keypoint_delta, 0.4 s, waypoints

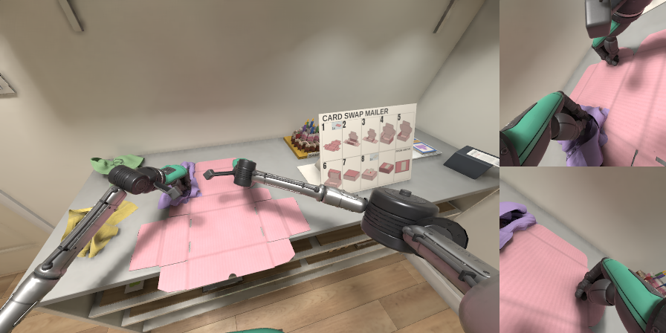R -38 477 475, -2 97 22, -9 -23 97, 0, tips 12 65 114, 20 37 118, 5 40 119, -13 52 122, -27 53 109. L -224 454 397, -2 98 19, -36 17 -92, 0, tips 13 -52 121, 23 -57 128, 5 -37 119, -13 -48 122, -27 -49 109. Base. Head -6 33. Camera 490, 1 66 75, 100 -1 0

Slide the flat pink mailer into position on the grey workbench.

R502515503502500497502500498t507514490i499493496m500501501r500499500l500500500 L510499510480498499478499500t508470480i494533484m500501500r500500500l500500500 B500500500 E501500
